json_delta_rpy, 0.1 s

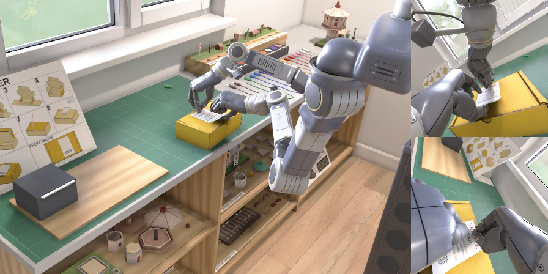R 640 -40 840, 5 6 -100, 62 78 8, 0, tips 13 45 120, 23 49 125, 3 48 124, -13 51 122, -28 53 110. L 562 -42 849, 58 3 -82, -78 -26 -56, 17, tips 15 -24 125, 15 -68 125, 6 -43 74, -10 -40 66, -22 -40 59. Base. Camera -250 1116 1572, 51 -70 -50, -78 -62 6

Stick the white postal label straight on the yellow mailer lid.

{"right": {"grip": 0.01}, "left": {"position": {"x": -12.7, "y": 0.8, "z": 3.2}, "grip": 0.19, "thumb": {"thumb_x": 0.0, "thumb_y": -1.6, "thumb_z": -0.2}}}
